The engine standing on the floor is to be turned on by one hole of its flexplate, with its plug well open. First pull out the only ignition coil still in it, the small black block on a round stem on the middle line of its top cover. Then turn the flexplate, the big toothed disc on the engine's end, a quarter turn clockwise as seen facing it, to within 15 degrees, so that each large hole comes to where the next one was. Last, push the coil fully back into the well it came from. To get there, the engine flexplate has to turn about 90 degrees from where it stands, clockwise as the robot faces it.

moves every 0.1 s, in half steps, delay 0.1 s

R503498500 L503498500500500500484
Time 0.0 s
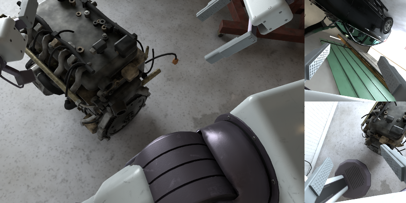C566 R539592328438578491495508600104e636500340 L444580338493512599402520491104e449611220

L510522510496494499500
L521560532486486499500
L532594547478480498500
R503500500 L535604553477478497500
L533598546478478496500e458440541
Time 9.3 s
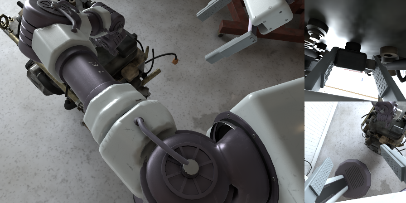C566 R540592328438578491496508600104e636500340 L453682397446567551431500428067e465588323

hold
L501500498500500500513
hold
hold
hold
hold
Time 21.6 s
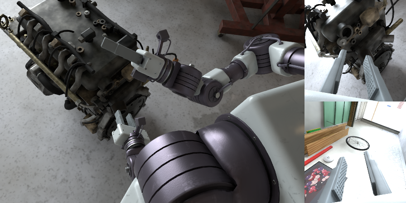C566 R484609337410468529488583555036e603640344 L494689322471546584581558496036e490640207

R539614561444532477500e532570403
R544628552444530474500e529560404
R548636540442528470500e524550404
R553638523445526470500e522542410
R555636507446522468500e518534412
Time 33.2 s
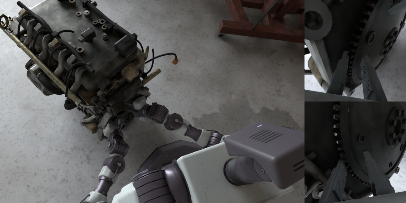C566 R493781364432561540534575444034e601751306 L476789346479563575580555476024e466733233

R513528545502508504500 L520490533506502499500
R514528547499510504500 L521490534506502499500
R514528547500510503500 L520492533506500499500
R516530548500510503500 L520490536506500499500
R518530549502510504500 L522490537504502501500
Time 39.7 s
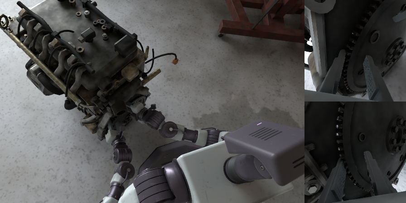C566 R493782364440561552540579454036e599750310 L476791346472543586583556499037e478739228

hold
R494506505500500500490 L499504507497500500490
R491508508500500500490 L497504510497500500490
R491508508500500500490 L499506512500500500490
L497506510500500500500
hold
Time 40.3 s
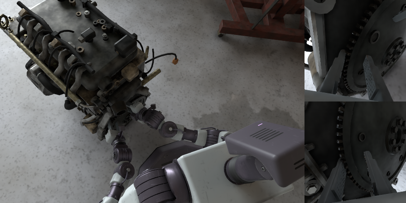C566 R493782364441562552542578454036e598750311 L476791346472543586583556498036e478739228

R489508507502500504500
hold
hold
hold
R490512513499500507500 L498506516498498503500
R489514517497500508500 L498504522495498506500
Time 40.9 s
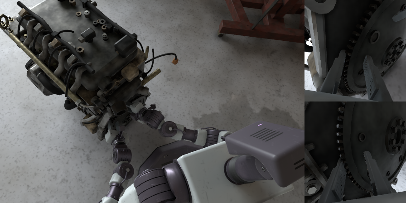C566 R493782364441562551542578454035e598750311 L476790346473544586583556498035e477739228

R491516521494500511500 L500504526494498508500
R492518524493502512500 L501502528493498509500
R493518525493502512500 L501500531493500509500
R495520529493504512500 L504498534494500511500
R498520532493504512500 L506498535495500509500
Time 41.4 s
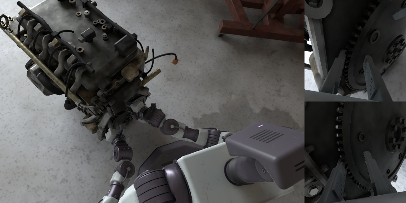C566 R493782364438562547540577451035e600750310 L476790346470548582581559495035e478740229

R499520534493506512500 L506496538498500509500
R500522536495506514500 L508494539499502507500
R503522538496508512500 L509494540499502507500
R505524539494508511500 L511492541
L512492543504500505490
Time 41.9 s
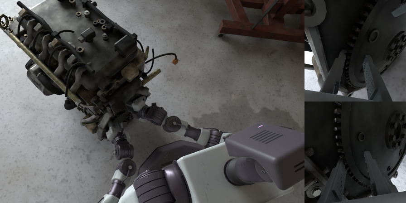C566 R493781364434561544537577448035e601751309 L476790346468552579578562491034e479741231

R505524542495510509500 L511490544505502504500
R507526543 L513490545506502505500
R507526543497510508500
hold
hold
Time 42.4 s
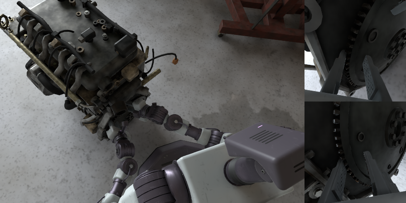C566 R493781364432561542536577447035e602751309 L476790346466554577576564489034e479741232

R507526543
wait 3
R508526545 L513490545510500500500
R508526545498510506500 L514488547509500502500
R510526546 L516488548
R512528547497512508500 L516488548509502502500
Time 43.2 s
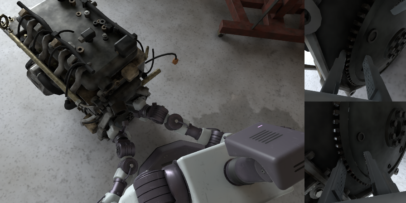C566 R493781364431560541535577446035e602751309 L476790346466554577575565488034e480742232

L514490547509502502500
R513528548498512506500 L514490547
L513492545510500500500
hold
L510496543508500499500
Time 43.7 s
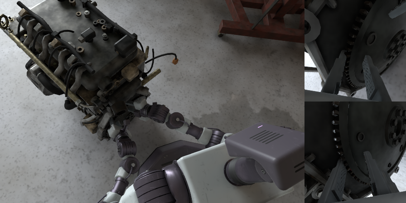C566 R493781364430559539534576445036e603751309 L477789347465554576574566487033e481742233

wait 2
L508498545
R510530549 L508500549
L508500549508500499500
L509498550507500501500
R500504503498500499500 L500504503500500500500
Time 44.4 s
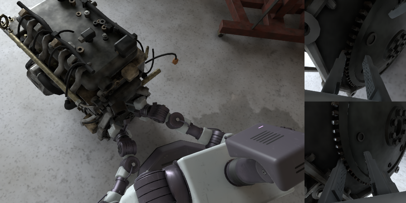C566 R493781364430559540534576445035e603751309 L477789347465555575574566486033e481743234

hold
hold
R502506507 L501506506501498498490
R501506506 L501506506
R500506503502502504510 L500504503501498498510
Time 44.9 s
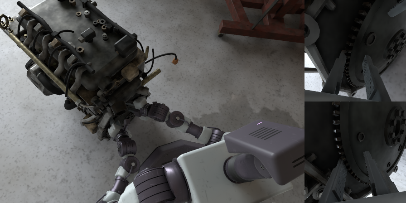C566 R493781364430561538536575444034e602751310 L477789347466555576574566485032e480742233

R502504501 L501504498501496498504
R503502500504504501500 L501500496505496496500
R504494501512506494500 L500492490515496491500
R504486501519510489500 L501488486525498484500
R504482495522510484492 L498494480529498479500
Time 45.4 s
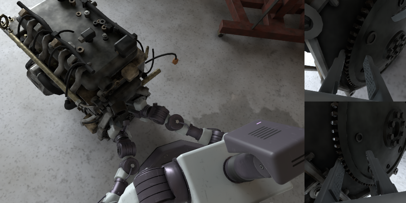C566 R494781364434560544536578448044e603751309 L477788346467551579578563492036e480741229

R503488492519508485490 L494504482526500482500
R500498500 L494510495516500489497
R498506506505502496500 L497508508
R494508508 L497504513
R494506505 L498504509
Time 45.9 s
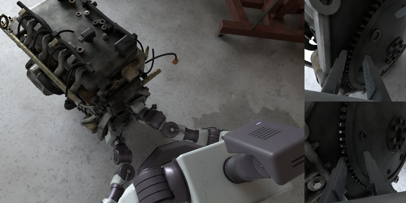C566 R493780364440560552540579454034e600750311 L476789345471544585583556499033e478739227

L499502504
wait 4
L499500502
hold
hold
R499500502500500500466 L499500502500500500467
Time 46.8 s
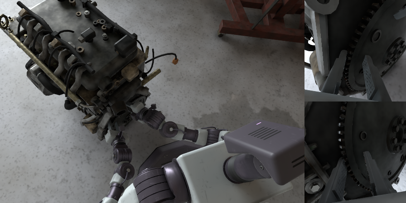C566 R493781364440560552540579454034e600750311 L475790346471544585583556499033e478739227

L498500503
L498500503
R498498503
hold
hold
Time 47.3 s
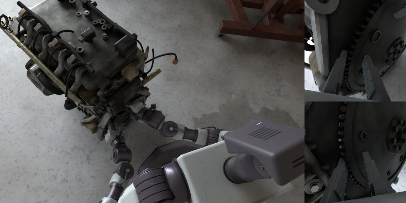C566 R493781364440561551541579454031e599750311 L475790346473545585583556498031e477738227

hold
hold
R495504509499502507500 L497500510499496504500
R495508514498502509500 L498500519498496506500
R495510519496502512500 L497500523497498508500
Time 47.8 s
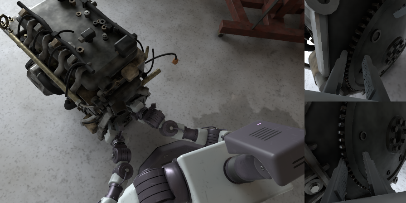C566 R493781364440562550541578453030e599750311 L475790346472546584583556497030e477738228

R497512520496504512500 L500498526495498509500
R497512523493504512500 L502496527494498511500
R502514527494504511500 L504496531495498509500
R502514530494504511500 L504494534498500509500
R505516532495506509500 L506492535499500507500
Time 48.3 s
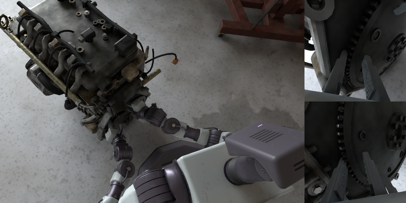C566 R493781364436561546538578450030e601750310 L475790345469550581580559494030e478740229

R507516533495506509500 L507490536501500508500
R509518535495506509500 L508490539502500507500
R509518537 L509488540504502505500
R511520539499508507500 L511488541504502505500
R512520540 L512486543506502505500
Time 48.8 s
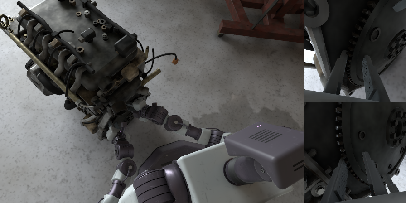C566 R493780364433560543535577447030e602751309 L475790345467553578578562490030e479741230

R514520541499510504500 L512486543508502503500
R514520541499510504500 L514486544508502503500
R514520541499508504500
hold
hold
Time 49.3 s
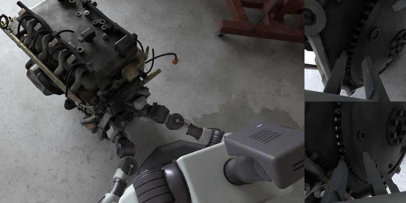C566 R494780364431559541533577445030e603751309 L476789346466554577576564489029e479741231

L511490541
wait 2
R512522540502510501500 L512488543509502502500
R514522541500510503500 L512488543508502503500
R514522541499510504500 L514486544508502503500
R514522541 L514486544508502503500
R515524542499510504500 L516486545508502503500
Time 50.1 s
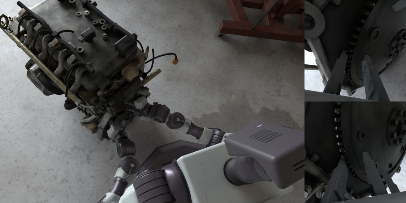C566 R494780365430559540531576443030e604751309 L476789346465555576575565487029e480742232

R515524542499508504500 L516486545506502505500
R515524542498508506500 L516486545506502505500
R515524542499508504500 L516488545506502505500
R515524542499510504500 L516488545506502505500
R515526542498510503500 L516490545506502505500
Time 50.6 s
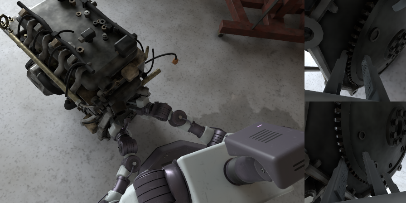C566 R495781366428558538529575441030e605751310 L477787347463556574573567485029e483744234

R515526542498510503500 L516490545505502504500
R514526541498510503500 L516490545505502504500
R514526541498510503500 L516490545506502505500
R514526541499508504500 L516492545506502505500
R514528541499508504500 L516492545506502505500
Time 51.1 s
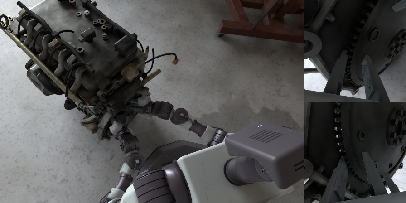C566 R496781367426557536526574438030e606752310 L478786348461558572570569483029e485746237

R514528541498508503500 L517492546505502504500
R514528541498510503500 L516492545505502504500
R514528541498510503500 L516494545506504505500
R514528541498510503500 L516494545505504506500
R512530540498508503500 L516496545
